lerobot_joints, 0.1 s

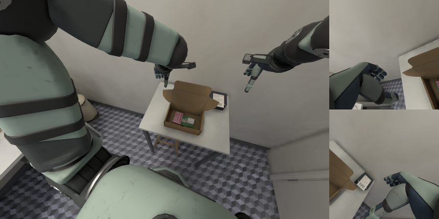R joints 152 21 50 98 57 -19 -16, 532 -132 406, 0 0 -100, 100 0 0, 81, tips 13 -10 103, 18 89 104, 3 90 105, -11 90 102. L joints 162 4 31 115 51 -22 34, 480 187 341, 0 0 -100, -76 -65 0, 49, tips 13 -8 105, 17 -70 105, 3 -70 106, -10 -70 102. Torso joints 765. Base. Head 23 56. Camera 119 28 686, 51 22 -83, 39 -92 0
{"right_j1.pos": 152.1, "right_j2.pos": 21.3, "right_j3.pos": 50.1, "right_j4.pos": 98.3, "right_j5.pos": 57.1, "right_j6.pos": -18.9, "right_j7.pos": -15.7, "right_grip.pos": 100, "right_thumb_x.pos": 12.5, "right_thumb_y.pos": -10.3, "right_thumb_z.pos": 103.3, "right_index_x.pos": 17.8, "right_index_y.pos": 89.0, "right_index_z.pos": 104.3, "right_middle_x.pos": 3.3, "right_middle_y.pos": 89.6, "right_middle_z.pos": 105.3, "right_ring_x.pos": -10.6, "right_ring_y.pos": 89.9, "right_ring_z.pos": 102.2, "left_j1.pos": 162.0, "left_j2.pos": 4.1, "left_j3.pos": 30.6, "left_j4.pos": 114.7, "left_j5.pos": 51.5, "left_j6.pos": -22.5, "left_j7.pos": 33.8, "left_grip.pos": 61, "left_thumb_x.pos": 12.8, "left_thumb_y.pos": -8.0, "left_thumb_z.pos": 104.7, "left_index_x.pos": 17.2, "left_index_y.pos": -70.0, "left_index_z.pos": 105.2, "left_middle_x.pos": 3.3, "left_middle_y.pos": -70.2, "left_middle_z.pos": 105.5, "left_ring_x.pos": -10.2, "left_ring_y.pos": -70.2, "left_ring_z.pos": 102.1, "t1.pos": 765.1, "forward.pos": 0.0, "left.pos": 0.0, "turn_left.pos": 0.0, "pan.pos": 23.0, "tilt.pos": 56.0}

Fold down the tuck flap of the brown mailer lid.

{"right_j1.pos": 152.0, "right_j2.pos": 21.4, "right_j3.pos": 50.0, "right_j4.pos": 98.2, "right_j5.pos": 57.0, "right_j6.pos": -18.9, "right_j7.pos": -15.9, "right_grip.pos": 100, "right_thumb_x.pos": 12.5, "right_thumb_y.pos": -10.3, "right_thumb_z.pos": 103.3, "right_index_x.pos": 17.8, "right_index_y.pos": 89.0, "right_index_z.pos": 104.3, "right_middle_x.pos": 3.3, "right_middle_y.pos": 89.6, "right_middle_z.pos": 105.3, "right_ring_x.pos": -10.6, "right_ring_y.pos": 89.9, "right_ring_z.pos": 102.2, "left_j1.pos": 161.8, "left_j2.pos": 3.9, "left_j3.pos": 30.6, "left_j4.pos": 114.4, "left_j5.pos": 51.5, "left_j6.pos": -22.6, "left_j7.pos": 33.8, "left_grip.pos": 61, "left_thumb_x.pos": 12.9, "left_thumb_y.pos": -8.1, "left_thumb_z.pos": 104.7, "left_index_x.pos": 17.1, "left_index_y.pos": -69.3, "left_index_z.pos": 105.2, "left_middle_x.pos": 3.3, "left_middle_y.pos": -70.0, "left_middle_z.pos": 105.5, "left_ring_x.pos": -10.2, "left_ring_y.pos": -69.9, "left_ring_z.pos": 102.2, "t1.pos": 765.1, "forward.pos": -9.0, "left.pos": -4.2, "turn_left.pos": 4.3, "pan.pos": 22.8, "tilt.pos": 56.0}
